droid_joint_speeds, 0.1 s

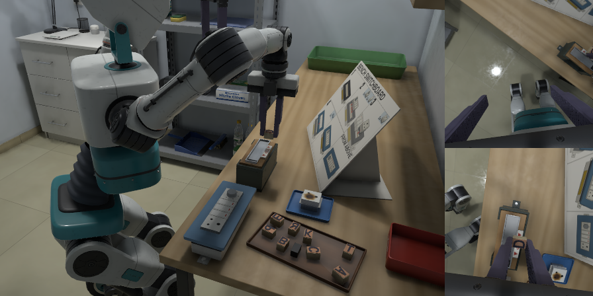R joints -34 142 48 102 -50 83 -4, 424 -225 139, -1 -1 -100, 75 -66 0, 27. L joints 159 9 -124 70 -23 105 -132, 367 69 339, 0 0 -100, 0 -100 0, 128. Torso joints 195. Base. Camera -47 -1021 595, 33 81 -49, 93 -38 1

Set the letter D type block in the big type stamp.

[-0.46, 0.04, 0.53, 0.04, -0.26, 0.04, 0.56, 0.87, 0.00, -0.01, 0.00, -0.03, 0.00, 0.02, 0.00, 0.00, -0.007, 0.000, 0.000, 0.00]
